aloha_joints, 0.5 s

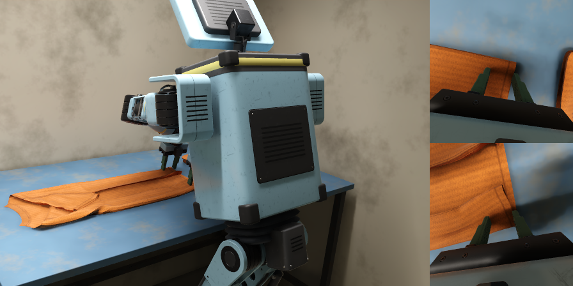R joints 99 25 -115 127 -130 78 -68, 336 -81 833, 25 1 -97, 0 -100 -1, 46. L joints 97 -7 -106 63 70 -68 77, 532 -87 830, 26 1 -96, -2 -100 -1, 46. Torso joints 464. Base. Camera -902 925 1437, 72 -64 -27, -64 -76 8
[1.697, -0.127, -1.844, 1.096, 1.217, -1.195, 1.338, 0.42, 1.723, 0.437, -2.000, 2.220, -2.275, 1.363, -1.189, 0.42, 0.464, 0.000, 0.000, 0.000]

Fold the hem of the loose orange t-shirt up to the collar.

[1.671, -0.136, -1.865, 1.065, 1.208, -1.165, 1.331, 0.42, 1.689, 0.425, -2.022, 2.183, -2.321, 1.342, -1.185, 0.39, 0.464, 0.000, 0.000, 0.000]
